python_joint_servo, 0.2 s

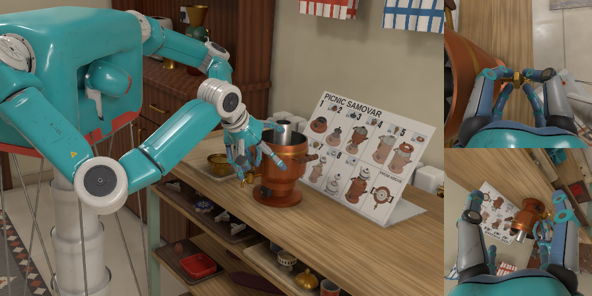R joints 49 17 -32 98 -129 80 95, 509 8 248, 31 60 -74, -82 56 11, 126, tips 0 -73 123, 72 0 123, 0 72 123, -72 0 123. L joints 43 61 -64 125 -145 60 -4, 438 202 126, 51 -26 -82, 2 -95 31, 26, tips 0 19 123, 19 0 122, 0 -21 123, -21 0 122. Torso joints 482. Base. Camera 734 -1048 675, -27 89 -36, 95 30 4
right.servo_j([0.849, 0.305, -0.555, 1.714, -2.244, 1.392, 1.658])
right.gripper.move(0.126)
right.move_thumb(0.000, -0.073, 0.123)
right.move_index(0.072, 0.000, 0.123)
right.move_middle(0.000, 0.072, 0.123)
right.move_ring(-0.072, 0.000, 0.123)
left.servo_j([0.750, 1.058, -1.121, 2.179, -2.523, 1.047, -0.075])
left.gripper.move(0.026)
left.move_thumb(0.000, 0.019, 0.123)
left.move_index(0.019, 0.000, 0.122)
left.move_middle(0.000, -0.021, 0.123)
left.move_ring(-0.021, 0.000, 0.122)
torso.move(0.482)
base.move(0.000, 0.000, 0.000)

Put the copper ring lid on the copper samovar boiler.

left.servo_j([0.777, 1.085, -1.097, 2.243, -2.498, 1.104, -0.060])
left.gripper.move(0.027)
left.move_thumb(0.000, 0.020, 0.123)
left.move_index(0.019, 0.000, 0.123)
left.move_ring(-0.021, 0.000, 0.124)
